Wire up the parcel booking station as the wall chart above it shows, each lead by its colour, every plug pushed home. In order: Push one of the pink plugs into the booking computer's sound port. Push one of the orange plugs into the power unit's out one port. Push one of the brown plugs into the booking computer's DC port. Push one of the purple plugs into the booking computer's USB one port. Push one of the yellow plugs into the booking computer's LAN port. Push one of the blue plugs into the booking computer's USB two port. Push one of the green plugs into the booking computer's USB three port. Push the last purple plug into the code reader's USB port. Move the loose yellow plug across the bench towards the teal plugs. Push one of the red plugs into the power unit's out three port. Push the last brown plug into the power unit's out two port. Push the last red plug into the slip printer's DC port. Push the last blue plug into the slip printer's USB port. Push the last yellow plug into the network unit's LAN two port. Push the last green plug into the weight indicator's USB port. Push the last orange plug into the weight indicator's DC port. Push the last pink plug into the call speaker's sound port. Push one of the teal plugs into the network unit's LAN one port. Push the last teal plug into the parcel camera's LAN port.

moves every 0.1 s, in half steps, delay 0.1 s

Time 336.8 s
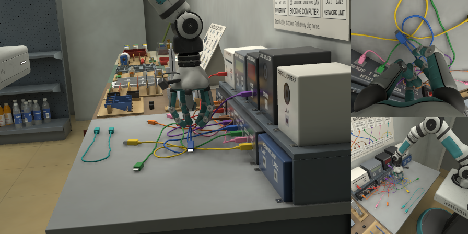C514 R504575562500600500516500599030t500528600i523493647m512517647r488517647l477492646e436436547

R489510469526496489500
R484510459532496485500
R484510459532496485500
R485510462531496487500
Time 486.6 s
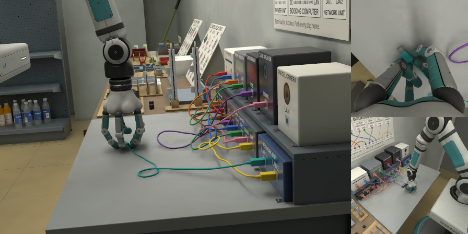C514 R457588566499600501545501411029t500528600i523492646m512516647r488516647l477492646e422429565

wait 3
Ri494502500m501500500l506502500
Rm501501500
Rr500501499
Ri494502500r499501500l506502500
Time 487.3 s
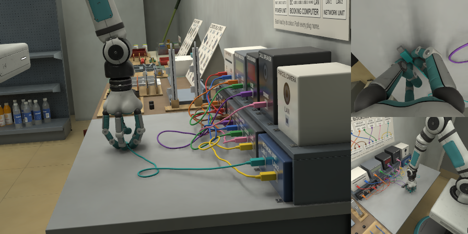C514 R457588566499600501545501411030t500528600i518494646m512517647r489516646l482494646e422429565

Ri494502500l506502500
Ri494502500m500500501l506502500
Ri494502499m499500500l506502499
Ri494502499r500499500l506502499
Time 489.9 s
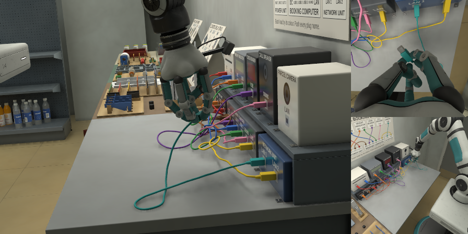C514 R510554495523597508414524455030t500528600i514496648m511517647r488516646l487496649e422439529

R586500421507558492500
R574518457505542493500
R556530490502524496500
R530522506
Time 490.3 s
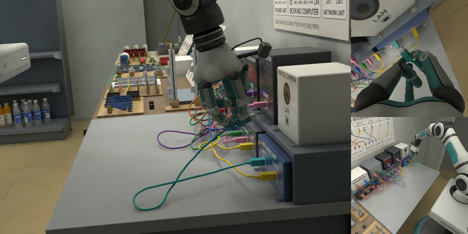C514 R528556481528596504405528490030t500528600i514496648m511517647r488516646l487496649e430454524

R509508506
hold
hold
hold
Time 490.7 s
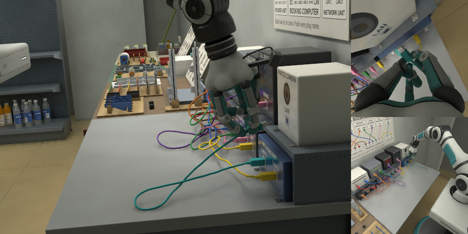C514 R530558482529596503405529491030t500528600i514496648m511517647r488516646l487496649e430455524

hold
hold
hold
R498496504
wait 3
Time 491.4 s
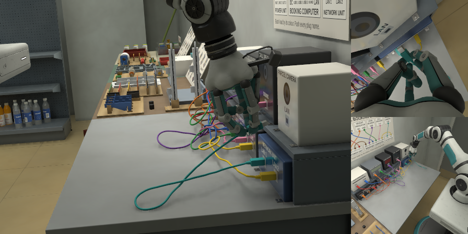C514 R530558482529596503405529491030t500528600i514496648m511517647r488516646l487496649e430455525

hold
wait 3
R518498503502500501500
R538498502503502503500
R540500503
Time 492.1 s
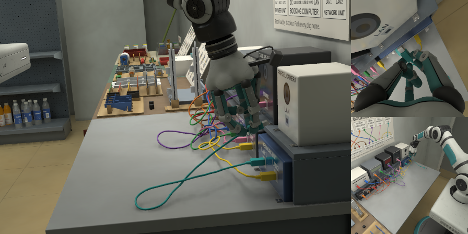C514 R533558482528596503404528492030t500528600i514496648m511517647r488516646l487496649e433460524

R529498503
R514496503
hold
hold
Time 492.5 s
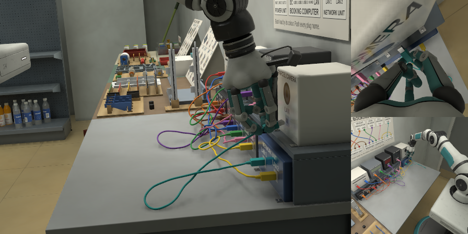C514 R538559483527596504404527492030t500528600i514496648m511517647r488516646l487496649e435466525

hold
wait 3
R502496501498500499500
R506496502
R509496504498500499500
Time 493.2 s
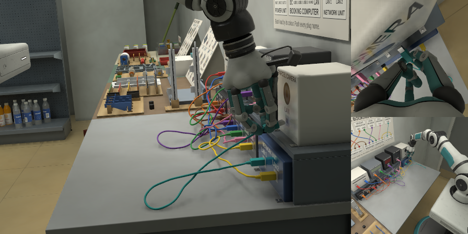C514 R539558483527596503404528492030t500528600i514496648m511517647r488516646l487496649e435466525

R512496503
R508494501500500494500
R502490501502500486500
R497484501501500481500
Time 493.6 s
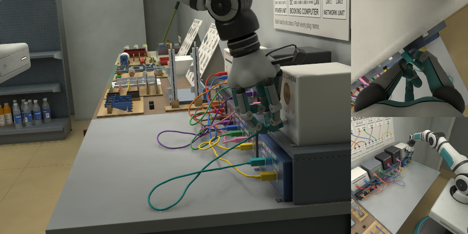C514 R541558483530595503405530492030t500528600i514498648m511517647r488516646l486498648e435465525

R497482501502500479500
hold
R497494501500500496500
hold
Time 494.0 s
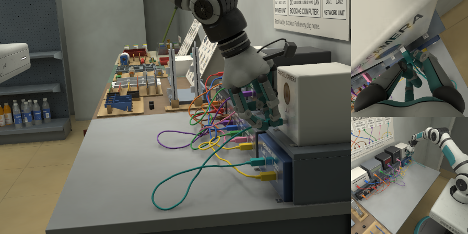C514 R541556483540592504409540492030t500528600i514497648m511517647r488516646l486497648e432459525

hold
hold
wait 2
Ri496498497m497495500r504495500l503498498
Ri496497497l502496498
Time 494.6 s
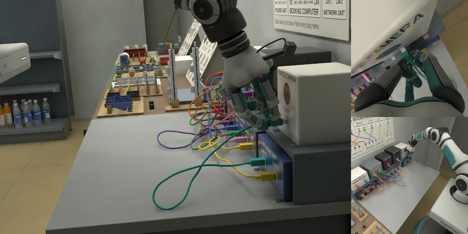C514 R541556483540592504409540492028t500528600i514497648m511516647r488515647l486497648e432459525

Ri495496497l503495498
Ri492496496m497495499r504495499l505496497
Ri489498495m496494498r506495498l509498495
Ri489500495r507495497l511501494
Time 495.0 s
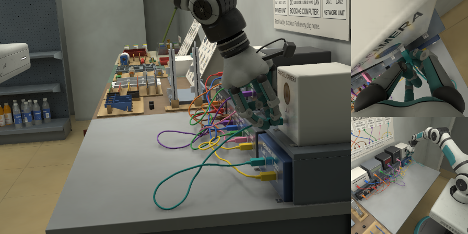C514 R541556483540592504409540492023t500528600i514494647m510512647r490512648l486493647e432459525

R502496501499500497500
hold
hold
R506496502
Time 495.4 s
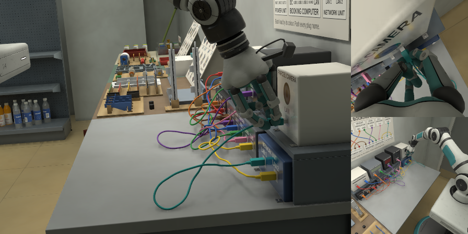C514 R541556483540591504409540492023t500528600i514493648m510512648r491512648l486493647e432459525

R510496502500500494500
R514496503500500489500i497503499m498500499r501500499l503503500
R516494504502500486500i495506498m497500498r501500498l505506499
R520492504501500481500i493506497m496499497l505506499
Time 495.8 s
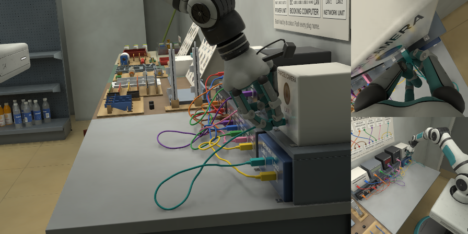C514 R543556483545589504411545493027t500528600i515498648m510516648r490516648l486497648e432459524

R521492502502500479500i490504495m495494495r503494496l509503496
R518492503500500485500i488499494m494488494r503488495l511498495
Ri488494494l510493495
hold
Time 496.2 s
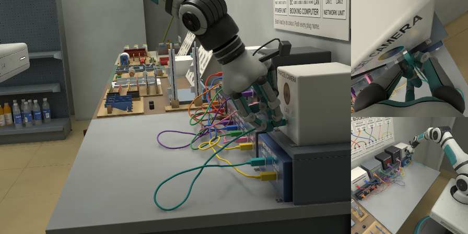C514 R543556483552585505415552493031t500528600i513501647m509519648r490519648l486501648e431457524

R516492502
hold
hold
hold
R514490503500500494500
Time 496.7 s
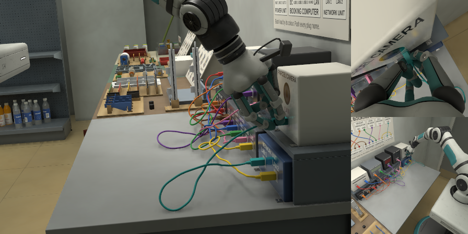C514 R544556483552585505415552493028t500528600i513498647m509516647r489516647l486497648e431457524

R514488502
R516486502499500493500
R518486503499500491500
hold
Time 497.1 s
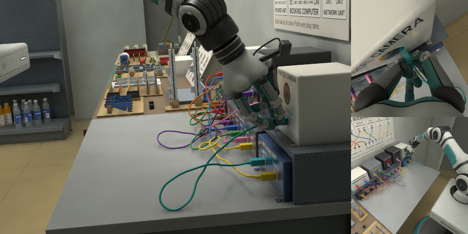C514 R544555483553584505416554492029t500528600i513498647m509517648r489517648l485497648e431457524

hold
R520488504
R520488504499502493500
R522488505
hold
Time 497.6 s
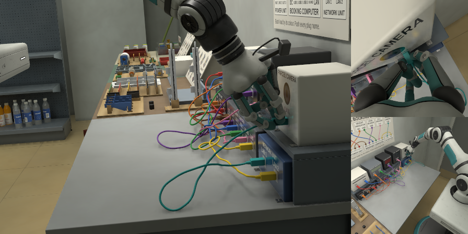C514 R544555483554584505416554493029t500528600i513498647m508518648r489517648l485497648e431457524

R523490503500500494500
R523490503
hold
hold
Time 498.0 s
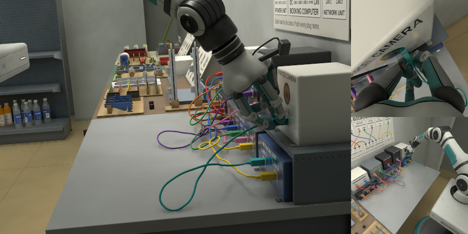C514 R544555483554584506417555493031t500528600i513498647m508519648r489518648l485497648e431457524

R514492503
R507494503
R501496503499500497500
R499498502
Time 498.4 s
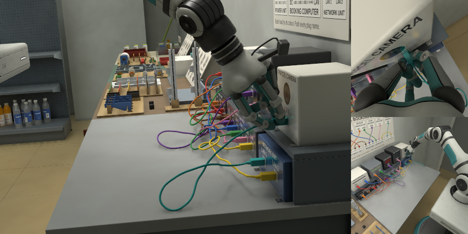C514 R544555483555584505417555493028t500528600i513496647m509516648r489516648l486495648e430456524

R501496503
Ri498502499l505503497
Ri497504499r504491496l507505496
Ri495506498l510507495
R503494503i493507497m494491495r504490495l511507494
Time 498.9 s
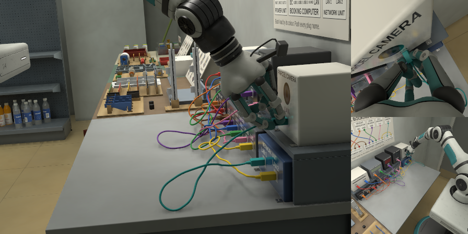C514 R543556483555583505417555493026t500528600i514496648m509515647r489514647l486495648e430455524

R497496501i491506495r504489495l511507493
R494498500i489505494m494490494l511507493
hold
hold
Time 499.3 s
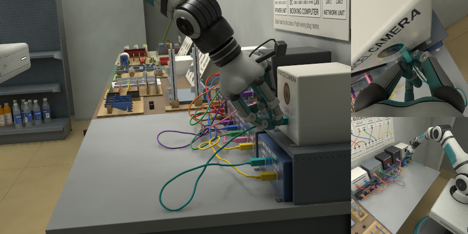C514 R543556483555583505417556493024t500528600i513497648m509513647r489513647l486496648e430455524

hold
R495496502
R493496501
hold
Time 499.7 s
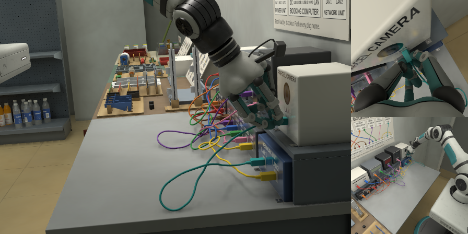C514 R543556483555583505417556493023t500528600i513497648m509512646r489511647l486496648e429454524

hold
hold
R493498501
R491498501
Ri498500498l503500498
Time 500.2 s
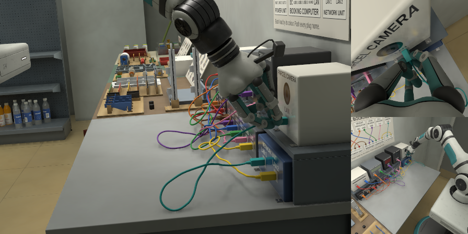C514 R542556483556583505417556493022t500528600i513497648m509511646r489510646l486496648e429454524

Ri498499498m494493495r504492496l505500498
Rr504492495l508501496
Ri495501497l511504495
Ri505497500m503505500r497505500l498500499
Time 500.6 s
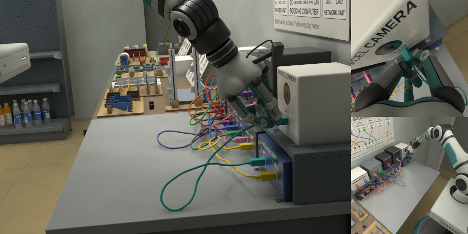C514 R542556483555583505417556493019t500528600i514494648m509508645r490507645l486493648e429454524

Ri506498500r497505500l494499500
Rm503505500r497505500
Ri505499501m503505500r497505500l494498501
Ri503500500m503505500r498506500l495499500
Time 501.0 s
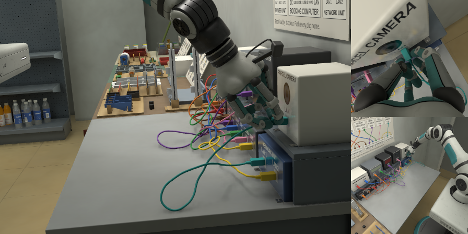C514 R542556483556583505417556493027t500528600i520492648m512513645r487512645l480492648e429454524

Ri503500499m502506499r499506499l497500499
Rm503507501r498507501
Rm505508501r496508501
Rm505508502r495508502
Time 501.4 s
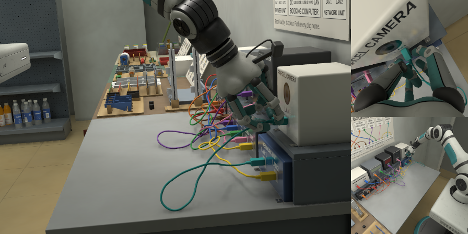C514 R542556483555583505417556493037t500528600i522492647m516521645r484520645l477492647e429454524

hold
Rm502503501
hold
hold
R485478500
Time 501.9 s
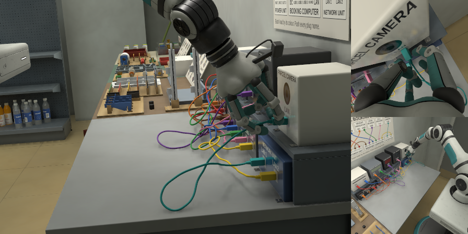C514 R542556483555583505417556493046t500528600i523492647m519526646r481525646l477492647e429454524

R468456498
R445436497r500501500
R422434494
R400450492
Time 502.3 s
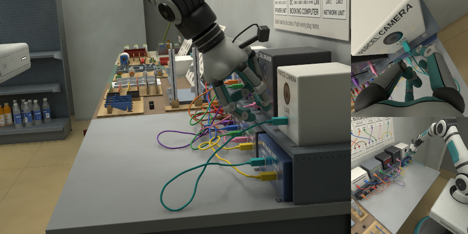C514 R531545482556583505417556493046t500528600i523492647m519526646r481526646l477492647e421441525

R383472491
R374486492
R372488491
R370488491
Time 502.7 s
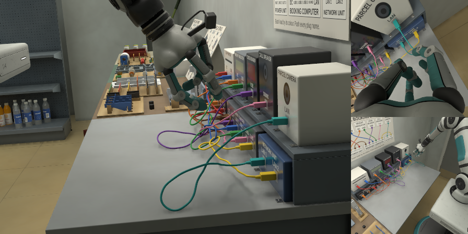C514 R506541480556583505418556493046t500528600i523492647m519526646r481526646l477492647e406426527

R373488489
R385488492
R403490493
R441494496
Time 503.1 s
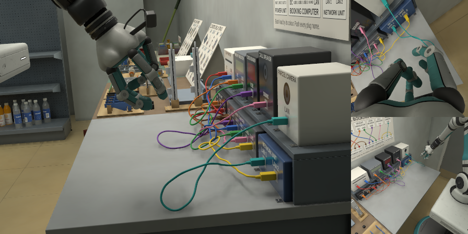C514 R482538478556583505418556493046t500528600i523492647m519526646r481526646l477492647e394418529

R477498499
hold
hold
hold
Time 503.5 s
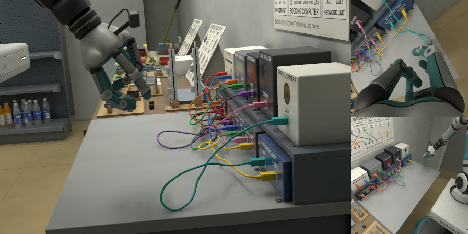C514 R479538478556583505417556493046t500528600i523492647m519526646r481526646l477492647e392417529

hold
Rt500474534i499501499m494492500r506492500l501501499
Rt500451545i502500500m496495500r504495500l498500499
Rt500453536i506499500m499499500r501499500l494498500
Rt500465515i509497500m504505500r497505500l491497500
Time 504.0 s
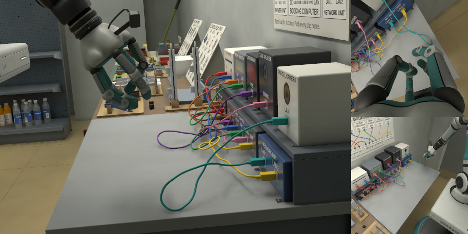C514 R479538478555583505417556493023t500495638i523492646m515522646r484522647l477493646e392417529

Rt500479505i510497500m506508500r494508500l489497500
Rt500484502i511496500m507509500r493509500l489496500
Rt500485501i511496500m507509500r493509500l489496500
Rt500486500i511496500m507510500r493509500l489496500
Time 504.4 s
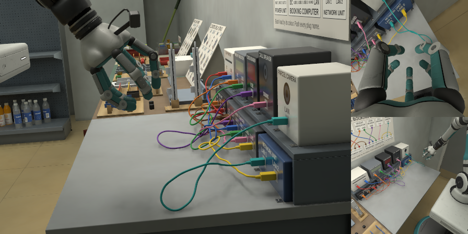C514 R479538478555583505417556493057t500464646i535489646m522530646r478530647l465488646e392417529

Rt500487500i511496500m507510500r493510500l489497500
Rt500488500i511496500m507510500r493510500l489497500
Rt500489500i512496500m507509500r493510500l489496500
Rt500489500i512497500m507509500r493509500l488496500
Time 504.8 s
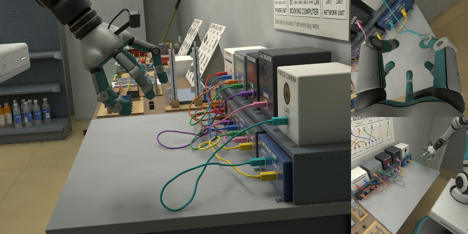C514 R479538478555583505417556493087t500448647i548484647m530542647r470542647l452484647e392417529

Rt500489500i511497500m507509500r493509500l488496500
Rt500489500i511497500m507510500r493509500l489496500
Rt500489500i511496500m507510500r493510500l489497500
Rt500490500i511496500m507509500r493510500l489497500
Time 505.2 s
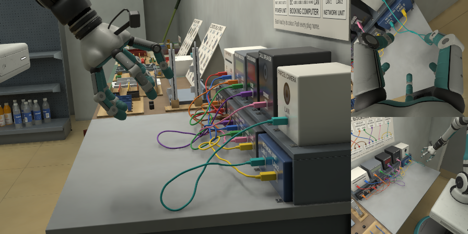C514 R479538478555583505417556493115t500434647i562480647m539553647r461553647l438480647e392417529

Rt500491500i511496500m506509500r494509500l489497500
Rt500491500i511497500m506509500r494509500l489496500
Rt500488500i511497500m506509500r494509500l489496500
Rt500489500i509497500m506508500r493509499l491497500
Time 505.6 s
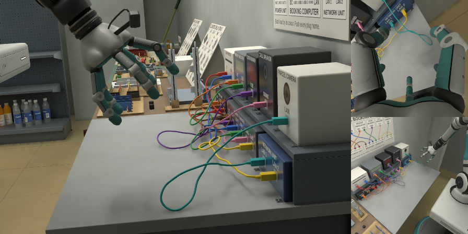C514 R479538478555583505417556493143t500421647i576475647m547565647r453565647l424475647e392417529

Rt500492500i507497500m505507500r495507500l493498500
hold
hold
Rt500499500
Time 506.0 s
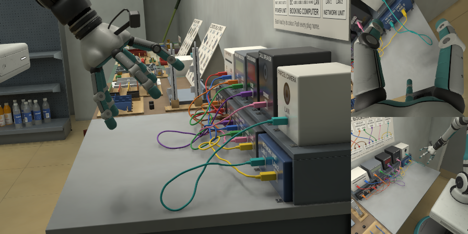C514 R479538478555583505417556493158t500411647i585472647m553573647r447573647l415472647e392417529

hold
hold
hold
hold
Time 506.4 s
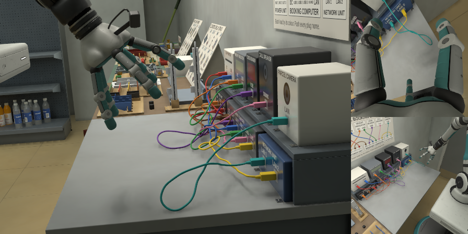C514 R479538478555583505417556493158t500410647i585472647m553573647r447573647l415472647e392417529

hold
hold
hold
hold
